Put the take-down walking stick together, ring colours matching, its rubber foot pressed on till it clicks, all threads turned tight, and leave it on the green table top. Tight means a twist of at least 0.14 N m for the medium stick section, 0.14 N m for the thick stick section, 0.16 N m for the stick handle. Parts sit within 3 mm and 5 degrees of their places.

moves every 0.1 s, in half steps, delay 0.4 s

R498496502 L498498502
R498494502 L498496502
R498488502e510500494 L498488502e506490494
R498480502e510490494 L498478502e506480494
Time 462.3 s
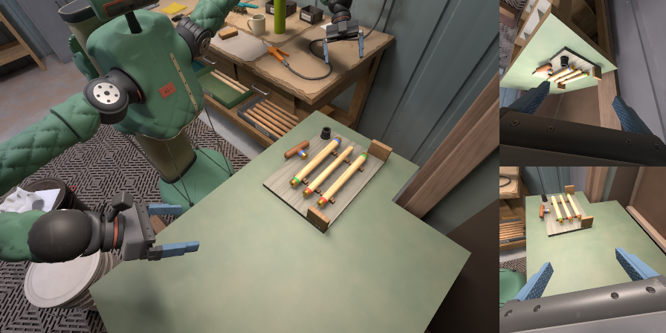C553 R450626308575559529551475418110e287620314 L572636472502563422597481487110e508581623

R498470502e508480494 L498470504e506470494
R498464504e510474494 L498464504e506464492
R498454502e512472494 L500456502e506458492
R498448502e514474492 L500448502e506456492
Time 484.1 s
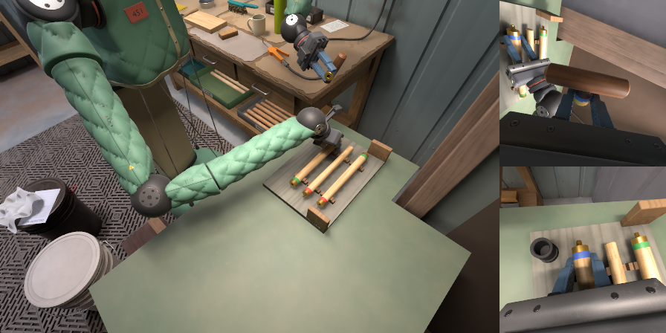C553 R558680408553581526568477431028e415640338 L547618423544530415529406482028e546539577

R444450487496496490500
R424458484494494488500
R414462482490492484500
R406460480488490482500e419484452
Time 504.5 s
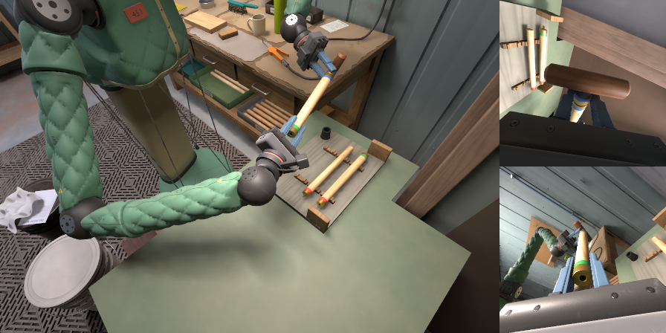C553 R516617373552499585553578469025e365649329 L547618423544530415530406482028e545539577

R498496502560498599500
R498496502560498599500
R498496502560498599500
R498494502558498597500
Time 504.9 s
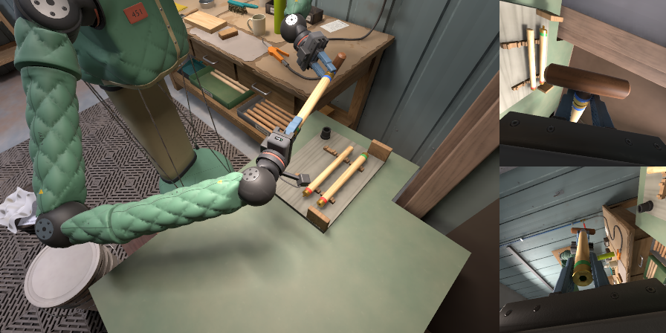C553 R516617373552499586486599509026e363637319 L547618423544530415529406482028e545539577

R498496502558498597500e511454476
R498496502558498599500
R498496502560500599500
R498496502560500601500
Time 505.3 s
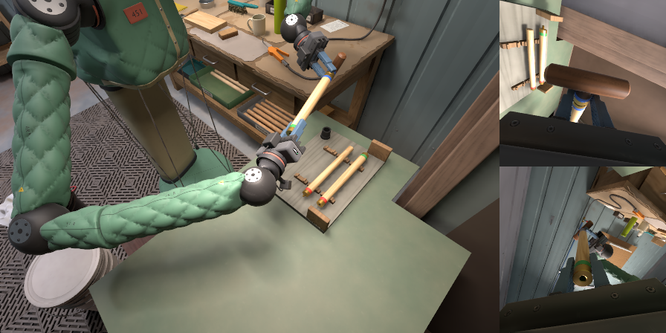C553 R516617373551499586428554544025e362625311 L547618422544530415529406482028e545539577

R498496502558498597500
R498496502558498599500
R498496502558498599500
R498498502558498597500
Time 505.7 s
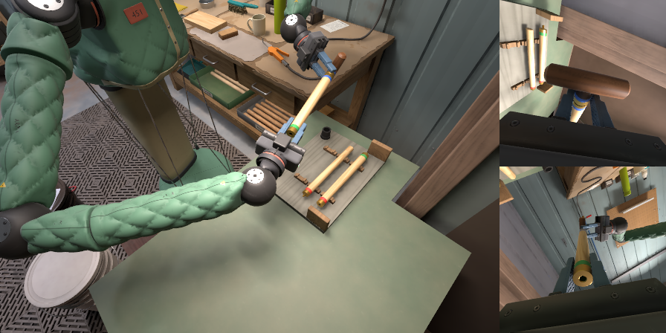C553 R516617374552499586417473550025e363613306 L547618422544530415530406482028e545539577

R498498502554498591500
R498496502535498559500
hold
R498498502502498504500
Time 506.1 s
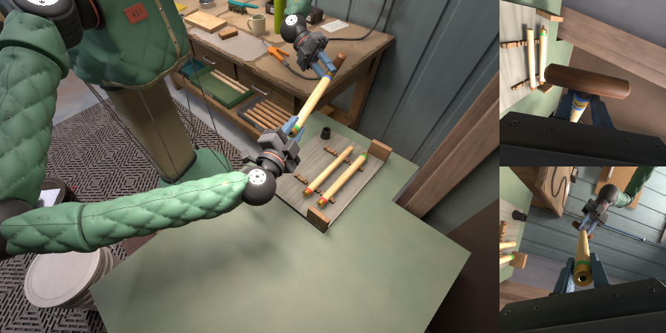C553 R516617373552500586461411523025e364602301 L547618422544530416530406482028e546539577

hold
hold
hold
hold
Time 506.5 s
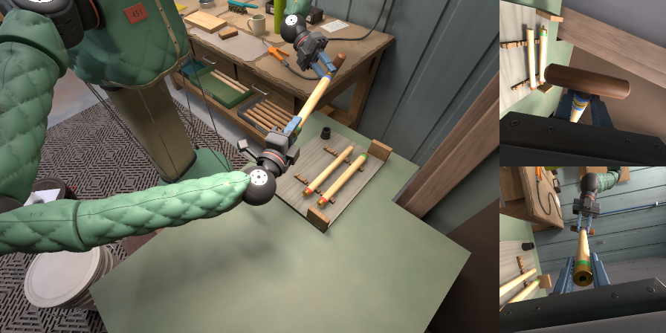C553 R516617373552500586495400503025e366595299 L546618422544530416530406482028e546539577

R498496504
R498496506
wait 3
R498498504500498500513
hold
